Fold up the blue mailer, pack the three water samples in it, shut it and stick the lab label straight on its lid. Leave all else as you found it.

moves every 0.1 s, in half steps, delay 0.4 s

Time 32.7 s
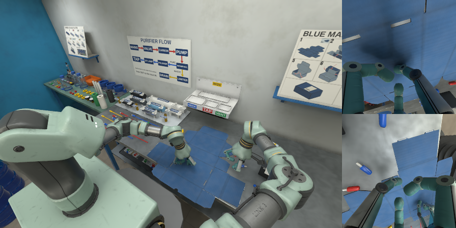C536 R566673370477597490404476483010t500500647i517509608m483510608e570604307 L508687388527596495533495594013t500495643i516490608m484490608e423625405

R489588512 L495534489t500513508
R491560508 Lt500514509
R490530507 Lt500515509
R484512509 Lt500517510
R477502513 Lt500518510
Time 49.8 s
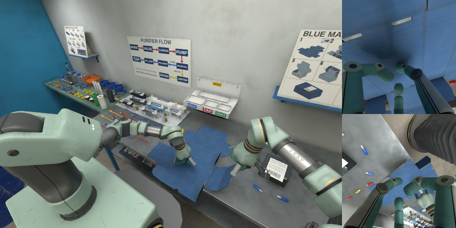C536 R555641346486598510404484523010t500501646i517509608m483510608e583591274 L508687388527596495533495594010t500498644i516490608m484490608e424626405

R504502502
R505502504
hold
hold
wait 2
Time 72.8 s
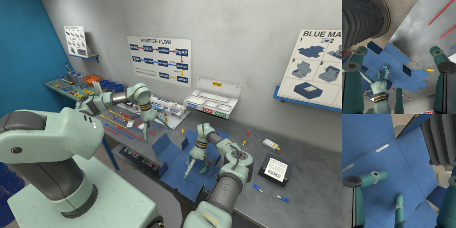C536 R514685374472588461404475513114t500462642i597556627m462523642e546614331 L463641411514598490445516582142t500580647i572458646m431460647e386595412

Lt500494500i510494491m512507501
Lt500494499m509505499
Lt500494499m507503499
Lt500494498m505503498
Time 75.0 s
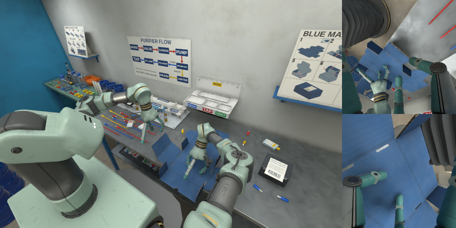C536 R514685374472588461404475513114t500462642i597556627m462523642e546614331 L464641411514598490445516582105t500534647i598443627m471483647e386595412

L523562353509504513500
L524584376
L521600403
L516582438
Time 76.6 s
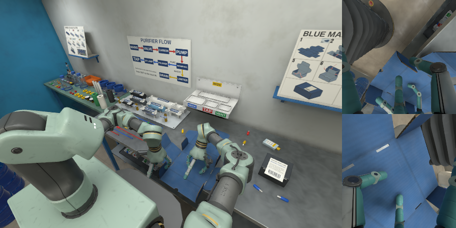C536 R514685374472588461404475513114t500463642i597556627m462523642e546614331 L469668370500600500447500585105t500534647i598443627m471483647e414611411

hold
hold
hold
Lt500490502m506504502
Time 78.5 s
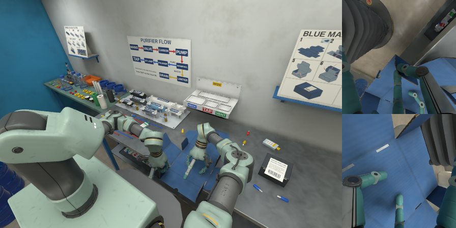C536 R514685374472588461404475513114t500463642i597556627m462523642e546614331 L470676370500600500447500585069t500504644i598443627m493492640e412617410

L521470524
L532462536
L539462546
L542470551
L546478553
L550488555
L554496553
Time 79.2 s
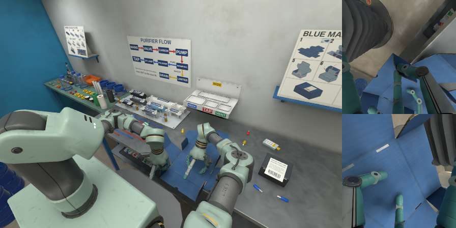C536 R514685374472588461404475513114t500463642i597556627m462523642e546614331 L472673373499600500447500585069t500503644i598443627m493492640e413614411

L556510549
L555520545
L552534540
R497526485496498498500 L547540536
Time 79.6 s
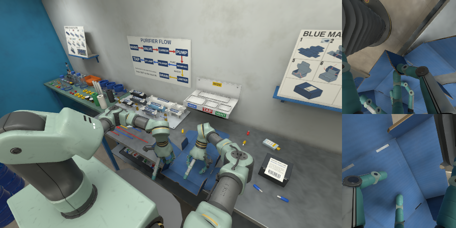C536 R514685374472588461404475513114t500463642i597556627m462523642e546614331 L478670380499600500447500585069t500503643i598443627m494490639e415611411

R498528482508500487500 L533536523
R499530481523500477500
R500530478536502468500
R502530479543502463500m496499503
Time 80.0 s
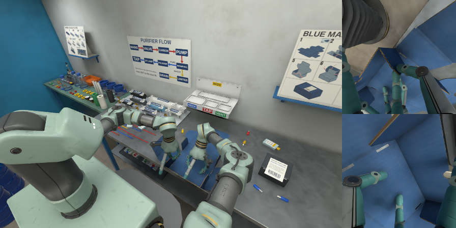C536 R514685374472588461404475513114t500463642i597556627m462523642e546614331 L486671387499600500447500585069t500502643i598443627m495489638e420611411

R505530479547504463500m496497503e542524449 L500508500
R506530481544504465500m496493503
R507526485532504473500i497498502m495489503
Rm497488503
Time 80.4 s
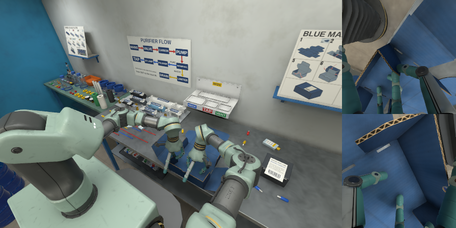C536 R514686373480594472402482510114t500464642i597556627m462525642e552614326 L490675391500600500447500585069t500502643i598443627m496489637e423613410

Ri496497504m497487503
R511522495
hold
R510522493i504503497m494507502
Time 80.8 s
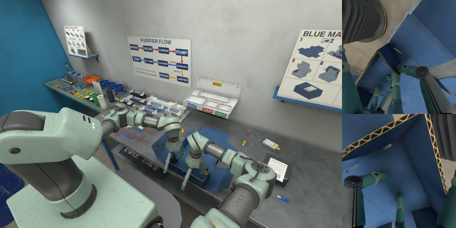C536 R514687372496600497400496508116t500464642i599557625m461526643e558616319 L490675391500600500447500585069t500502643i598443627m496489637e422613410

Rm493512501 Lt500506501m495499501
Ri504502496m493516500 Lt500510500m493497499
Rm493517500 Lt500511501m492498499
Ri499498502m494515500 Lt500511501m493498499
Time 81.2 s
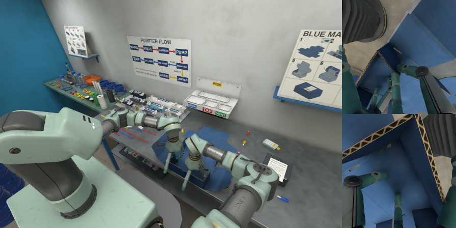C536 R514687372499600502400498509112t500462643i595554629m459520644e559616318 L490675391500600500447500585069t500502643i598443627m496489637e423613410

Ri498497503m496513501 Lt500512501m491495501
Lt500514501m490494502
Lt500515502m490493503
Lm488494504
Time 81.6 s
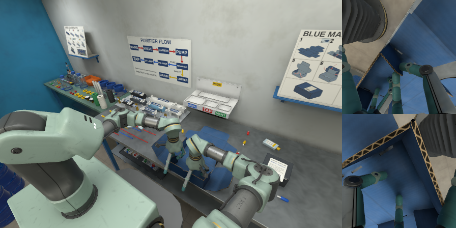C536 R516688372500600502401499510117t500463642i599558625m459525643e559616317 L490676391500600500447500585077t500511643i598443627m491487637e423613410

Lt500507501m493499504
Lt500503501m496503504
Ri499501500m500490504 Lm499504503
Rm500486504 Lm499503503
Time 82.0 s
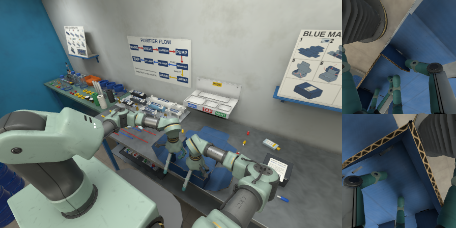C536 R516688372500600502401500510120t500463642i598556626m456532643e559616317 L490676391500600500447500585095t500527645i598443627m481482638e422613410

Ri499502500m500486504 Lm498501503
Rm500486504
Ri502503497m500485503
Ri502501498m500485503 Lm499500501
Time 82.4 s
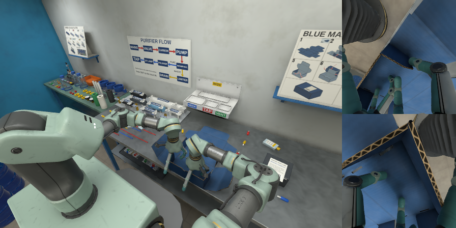C536 R515688372500600502401500510122t500462642i598556627m455533643e559616317 L490676391500600500447500585103t500533646i598443627m473482643e422613410

hold
L501474502
L499432506
L507402524
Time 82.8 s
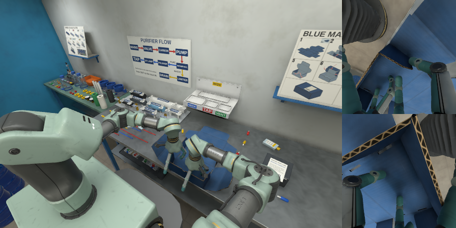C536 R515687372499600503400499508122t500460643i597557626m454529645e559617317 L490676391500600500447500585104t500533647i598443627m471483646e422613410

L524400552
L541420581
L560448604
L571470617
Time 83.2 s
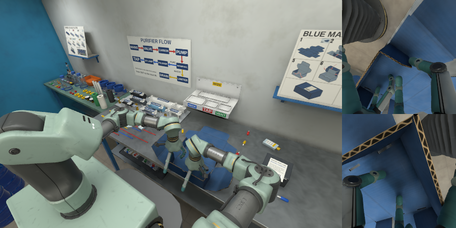C536 R514687372498600504400498508123t500460643i599558625m455527646e560617317 L490673391500600500447500585105t500533647i598443627m470483647e422611410

L575482623
L571502617
L562532601
L544546574
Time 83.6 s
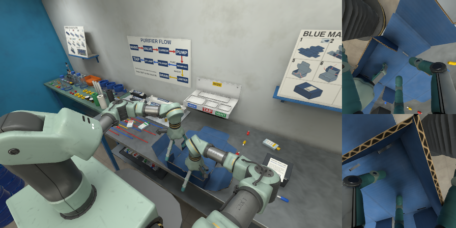C536 R514687372498600504400498508123t500460643i599558625m455527647e560617317 L493661399500600500447500585105t500533647i598443627m470483647e425601411

L525540543
hold
hold
hold
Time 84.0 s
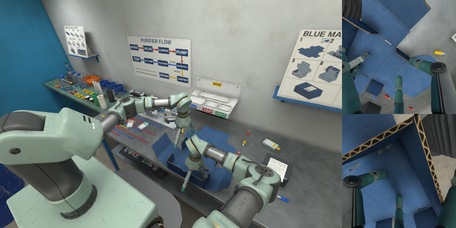C536 R514687372498600504400498507123t500460643i599558625m455527647e560617317 L506659419500600499447500585105t500533647i598443627m470483647e437598408

hold
hold
hold
L501522502
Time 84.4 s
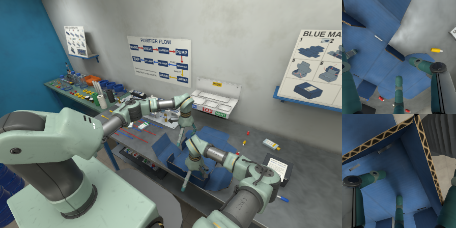C536 R514687372498600504400498507123t500460643i599558625m455527647e560617317 L509664424500600500447500585105t500533647i598443627m470483647e441601406

L503544501
L502562499
L502566499
L500548500
hold
L500510500
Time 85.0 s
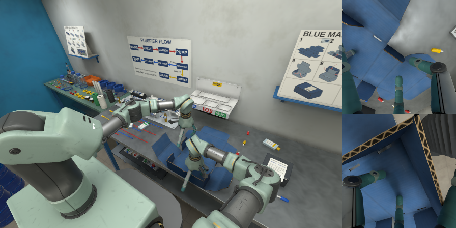C536 R514687372498600504400498507123t500460643i599558625m455527647e560617317 L509667425500600500447500585105t500533647i598443627m470483647e441602405

hold
hold
hold
Lt500490500m508505500
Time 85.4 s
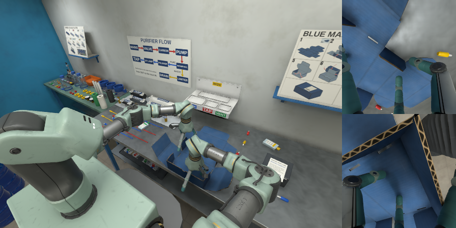C536 R514687372498600504400498507123t500460643i599558625m455527647e560617317 L509675425500600500447500585105t500533647i598443627m470483647e442607404

Lt500490502m507504502
Lt500486499m515508495
Lt500484497m515508494
Lt500482495m515508494
Lt500483495m513508492
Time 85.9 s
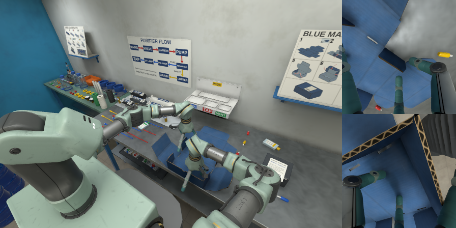C536 R514687372498600504400498507123t500460643i599558625m455527647e560617317 L509675425500600500447500585103t500532647i598443627m471483647e442608404

Lt500484494m513508492
Lt500483492m512508491
Lt500484493m511510491
Lt500484492
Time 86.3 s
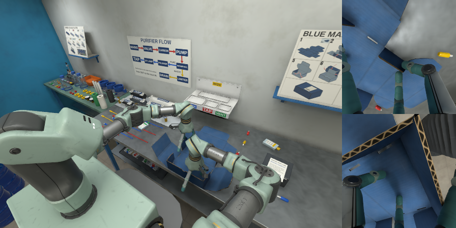C536 R514687372498600504400498507123t500460643i599558625m455527647e560617317 L509676425500600500447500585078t500513645i598443627m488492642e442608404

Lt500482490
Lt500482488
Lm511514490
hold
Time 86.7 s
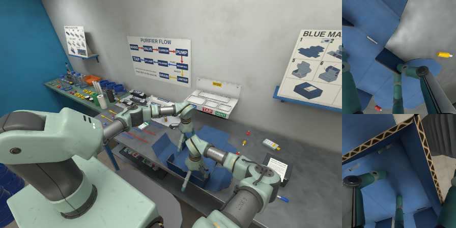C536 R514687372498600504400498508123t500460643i599558625m455527647e560617317 L509675425500600500447500585069t500503643i598443627m493491640e442607404

L500498493
L493488483498500501500
L485476471497500502500
L479470459495500503500
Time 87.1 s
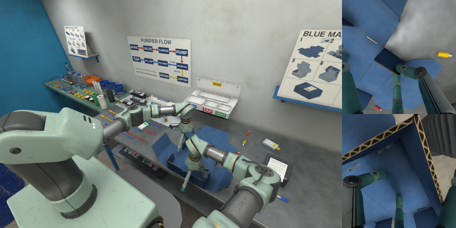C536 R514687372498600504400498508123t500460643i599558625m455527647e560617317 L509675425500600501447500585069t500500643i598443627m493489641e442607404

L473468450
L471472444492500503500
L467478442
L468486439491500504500
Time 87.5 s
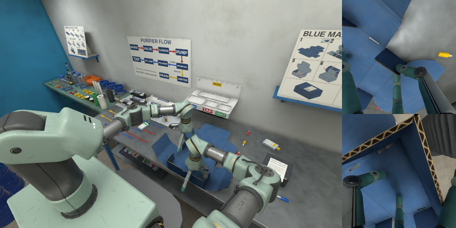C536 R514687372498600504400498508123t500460643i599558625m455527647e560617317 L508674424500600500447500585069t500500643i598443627m493489641e441607405

L468492439492500506500
L470502438490500507500
L470510438488500508500
L472518442493500505500
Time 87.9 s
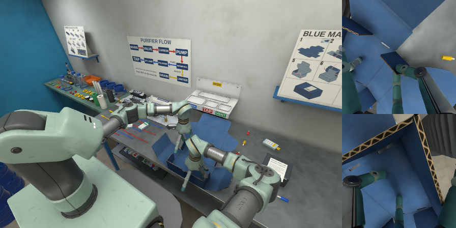C536 R514687372498600504400498508123t500460643i599558625m455527647e560617316 L504670416498600498447501585069t500500643i598443627m493489641e435605407

L473526446498500501500e478534500
L478530457505500497500
L483532468510500493500
L487530477514500488500
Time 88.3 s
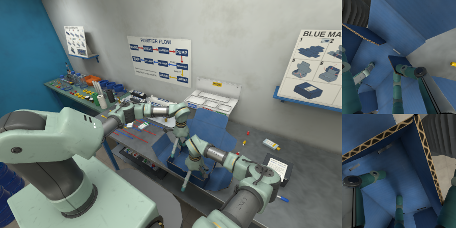C536 R514687372498600504400498507122t500460643i599558625m455527647e560617316 L499670408496600494446502584069t500500643i598443627m492490641e432605409

L490530482514500488500
L493524490510500490500
L497516495507500495500
Li499501501
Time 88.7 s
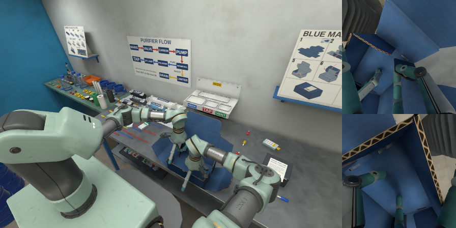C536 R514687372498600504400498507122t500460643i599558625m455527647e560617316 L495674401497600496446502584069t500500643i598443627m491490641e428610409

hold
hold
R510480493 Li496502504
R510436493 Li496502504
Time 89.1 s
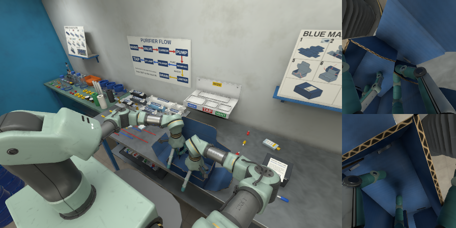C536 R514687372498600504400498507122t500460643i599558625m455527647e560617317 L494677399502600502447499585071t500499642i600442624m492489641e424613409

R509392496i498498502m499501499 Li496502504
R503358498496502498500 L500508500
R510354493501502502500i499499501
R513392494
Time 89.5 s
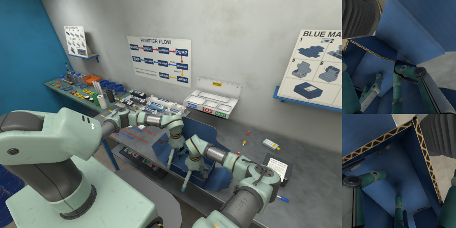C536 R515687371499600503400499508121t500461643i599558625m453521648e560617317 L494677399502600502447499585070t500498642i599443626m492489641e424613409

hold
Rm500501500
hold
hold
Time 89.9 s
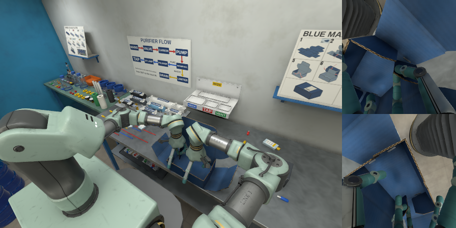C536 R517667371499600501400499510120t500461643i596556628m453526646e562604318 L495677399502600502447499585070t500498642i598444626m492489640e424613409

L499498498500500500500
hold
hold
hold
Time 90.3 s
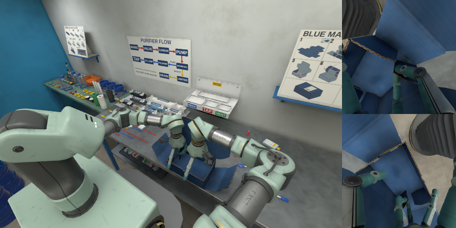C536 R517662371499600502401499510121t500461643i597556628m453527646e564600317 L495677399502600502447499585070t500498642i598444626m492489640e424613409

hold
R504478495501500502500 L497504499502498499500
R513454491503498505500 L496510501503498498500
R533422487507498510500 Li500499500
R550406485509500513500 Li500499499
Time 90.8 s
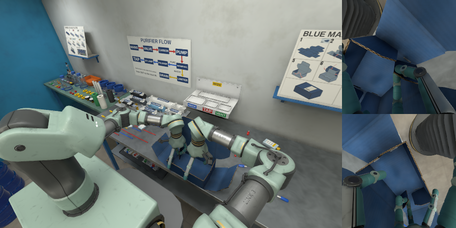C536 R518662371499600501401499510121t500461643i597556628m453527646e564600317 L495677399502600502447499585069t500498642i598444627m491489641e424613409

R545422488508500512500 Li500499500
R529452492 Li498501502
Li497501502
Li496502504
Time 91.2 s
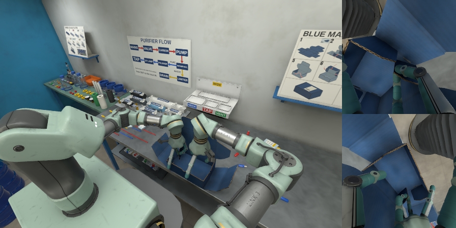C536 R520655370496600503401496509121t500461643i597556628m453527646e566597314 L494677399503600503446499584071t500498642i599443625m491489641e423613409

hold
hold
hold
hold
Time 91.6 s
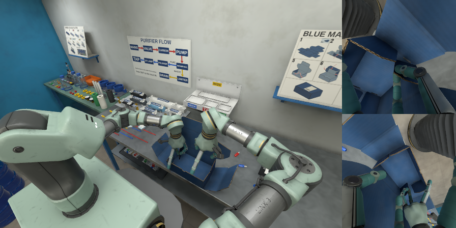C536 R525647369492599506401491509121t500461643i597556628m453527646e570592308 L494677399503600503446499584070t500498642i597444627m491489641e423613409

R499498498
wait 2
Rt500510503i490494509m511493500
Ri486492512
R499498498t500511502i486492511
Rt500511500i485491510
Rt500509500i485491509
Rt500506500i484491508
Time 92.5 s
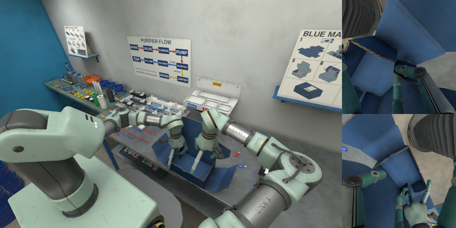C536 R525647369492599506401491509118t500462644i596555628m454526646e570592308 L494677399503600502446499584070t500498642i597444627m491489641e423613409

Rt500501501i484491507
Ri484491506
Ri484490504
Ri484490503
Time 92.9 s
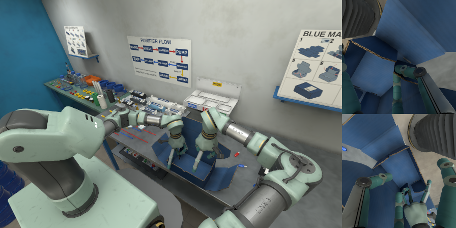C536 R525647369492599506401491509087t500476646i577545642m463521646e570592308 L494677399503600502446499584070t500498642i597444627m491489641e423613409

Ri483490502
Ri483491501
Ri483491500
Ri484491499
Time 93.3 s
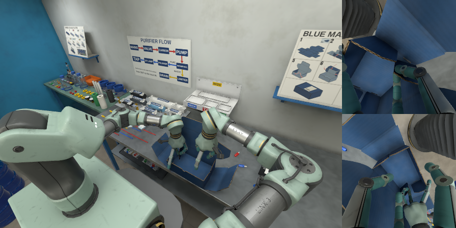C536 R525647369492599506401491509074t500478647i561536649m464521646e570592308 L494677399503600502446499584070t500498642i597444627m491489641e423613409

R502498496i484491497
R527498479502500503500i484491496
R556500461505498504500i485491495
R579502446506498505500i485491494
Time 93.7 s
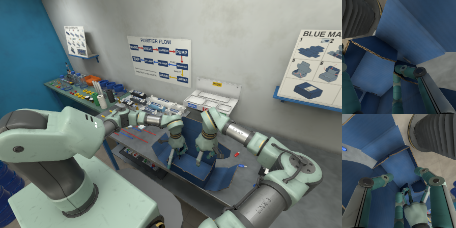C536 R525647369492599506401491509057t500477647i539523652m464521646e570592308 L494677399503600502446499584070t500498642i597444627m491489641e423613409

R589504439507498507500i485491493
R592504436507498507500i486492492
R594504435509498506500i486492491
R594502435509498506500i487492490
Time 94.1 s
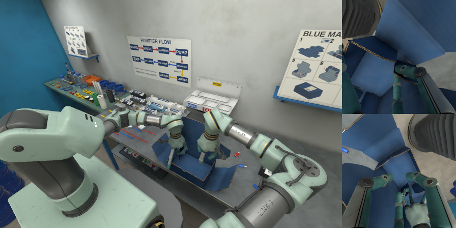C536 R527647368491599507401491509045t500477647i523514649m464521646e572593304 L494677399503600502446499584070t500498642i597443627m491489641e423613409

R592502436509498506500i488493490
R593506438507498507500i488493489
R593510438507498507500i489494488
R589522439507498507500i490494488
